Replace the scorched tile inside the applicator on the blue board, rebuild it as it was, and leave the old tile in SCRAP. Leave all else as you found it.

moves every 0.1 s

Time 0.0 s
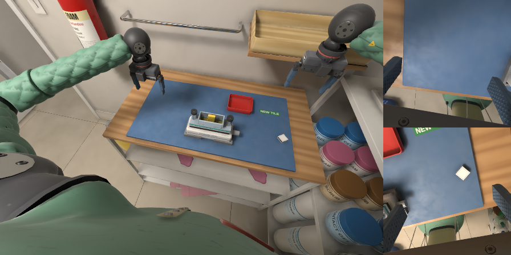C555 R602603364500600500596500470110e681563266 L453627387500600500596500471110e342594331

R500499499 L500498499
B499502499
B495509498
B489518495
B484528493
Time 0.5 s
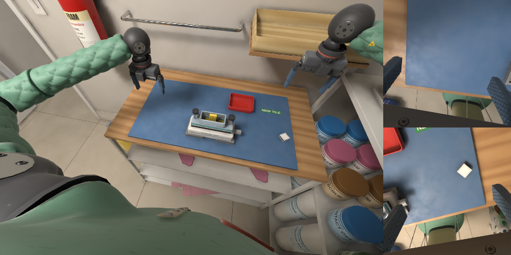C555 R601604363500600500596500470110e681563267 L452626387500600500596500471110e341593330

B479537491
B474544489
B471550487
R500499499 B468555486
B466560485
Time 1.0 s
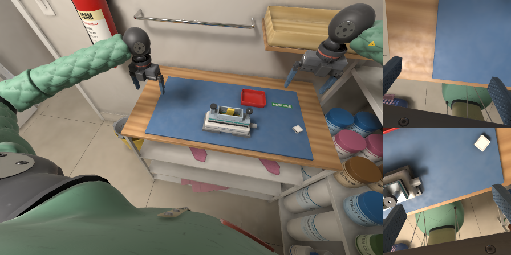C555 R602603363500600500596500470110e684563268 L452626387500600500596500471110e344593331

B465561484
L499499499 B465562485
B465561485
B467558485
B470553486
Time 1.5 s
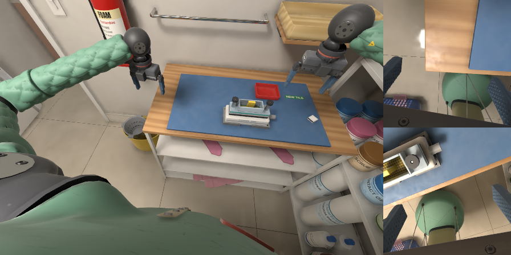C555 R602603364500600500596500470110e685563268 L453627388500600500596500471110e345594331

B473547488
B477540490
B481532492
B486524494
B492514497
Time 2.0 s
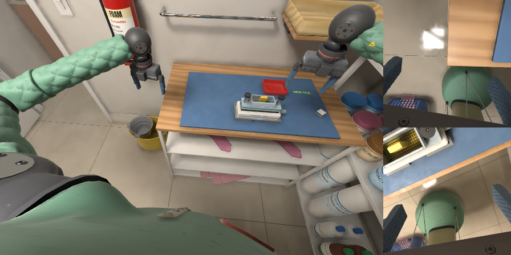C555 R603603364500600500596500470110e684563267 L454627388500600500596500471110e344594332

hold
hold
hold
hold
hold
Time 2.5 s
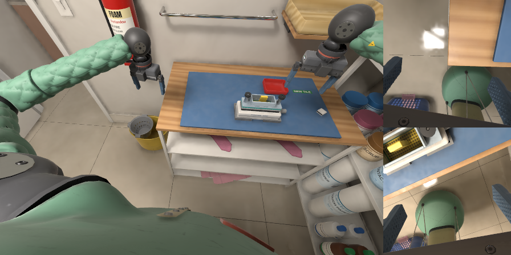C555 R602604363500600500596500470110e681563266 L452627387500600500596500470110e341594331

hold
hold
hold
hold
hold
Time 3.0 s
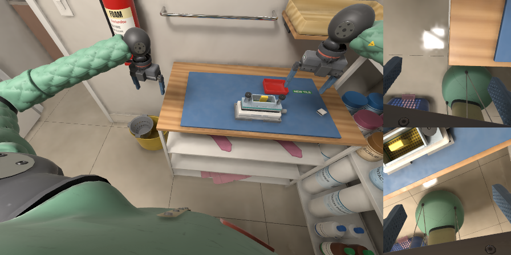C555 R602603364500600500596500470110e681563266 L453627387500600500596500471110e342594331

R501502503500523500500
R501504508500547500460
R501505511500559500460
R501505511501559500460
R501505511501560500462e494507511
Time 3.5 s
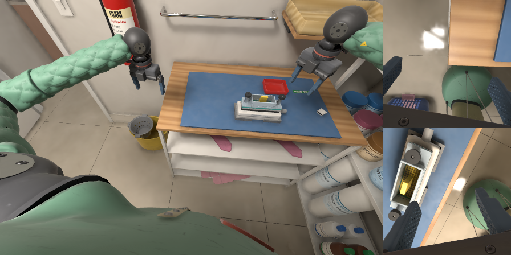C555 R602606368500600500542500409066e680566269 L453627387500600500596500471110e342594331

R501505511500560500500e493506513
R501505511500560500500e493506513
R502506510500560500500e493507512
R502506510501560500500
R502506510501560500500
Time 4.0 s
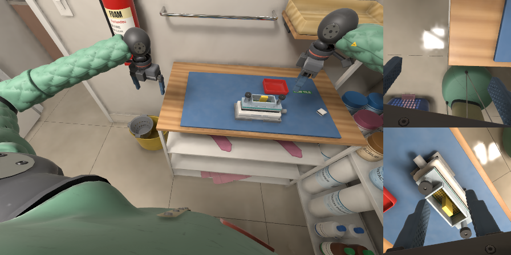C555 R603610375500600500442500419047e678568273 L453627387500600500596500471110e342594331

R501507510500560500500
R501507510500560500500
R501507510500560500500
R502506510500560500500
R501507510500559500500
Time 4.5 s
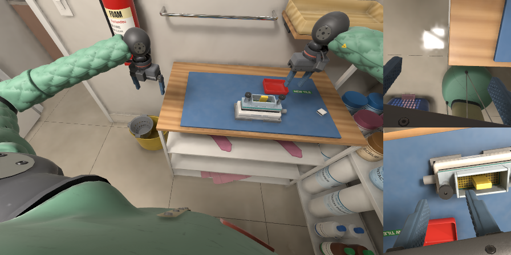C555 R603614380500600500401500511047e675574276 L453627387500600500596500471110e342594331

R501508509500559500500e492509511
R501508509500560499500
R502507509500559499500
R501509508500559500500
R501510507500560500500
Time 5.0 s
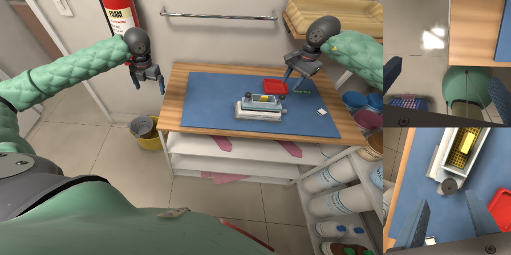C555 R604619385500600500460500592047e672578279 L453627387500600500596500471110e342593331

R502510505500559500500
R502511504500557500500
R501513502500543500500
R500513500500526499500
R500508499500512500500
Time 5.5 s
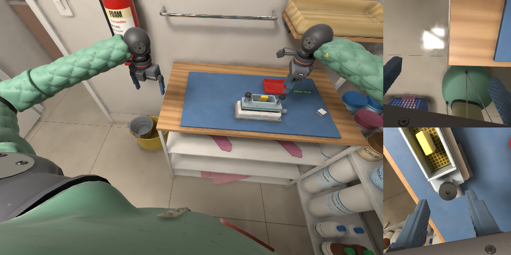C555 R604625387500600500533500595047e670585280 L453627387500600500596500471110e342593331

hold
hold
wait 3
R501498498
R501497497
hold
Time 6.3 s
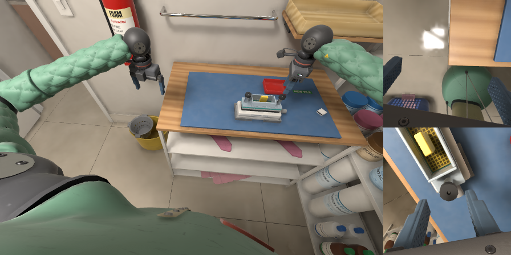C555 R604625387500600500534500594047e670585280 L453627387500600500596500471110e342593331

hold
R501499499
R501500499
R502507499
R503514498
R505521497500501499500
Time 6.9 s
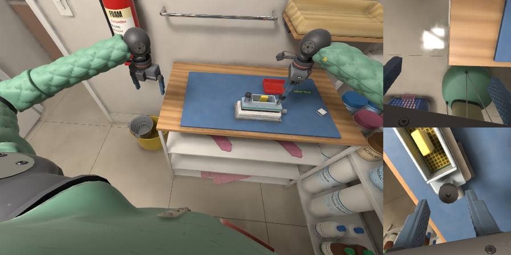C555 R605629387500600500534501594047e670587279 L453627387500600500596500471110e342593331

R505523498e498507499
R503520498501501500500
R501516498
R500510498
R501504499500500500475
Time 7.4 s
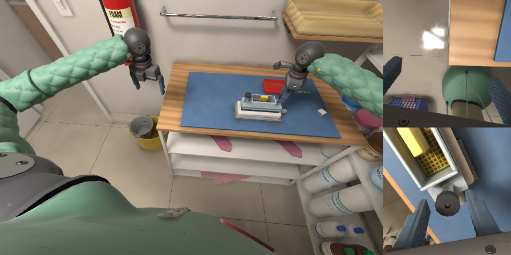C555 R606638387500600500535500594047e670590277 L453627387500600500596500471110e342594331

hold
hold
hold
hold
hold
R500499499500496500500
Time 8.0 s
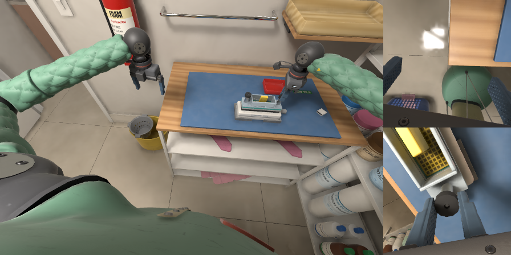C555 R606638387500600500535500594028e670590277 L453627387500600500596500471110e342594331

R500499499500477500490
R500499499500457500500
R500499499500444500500
R500499498500443500500
R500499498500443500500
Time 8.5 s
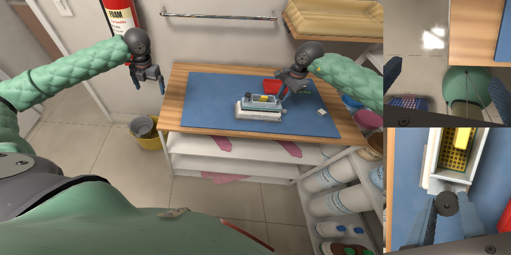C555 R606638387500600500457500590028e671587278 L453627387500600500596500471110e342594331

R500499498500442500500
R500499498500443501500e499491507
R500499498500442501500
R500499498500443500500
R501499498500442500500
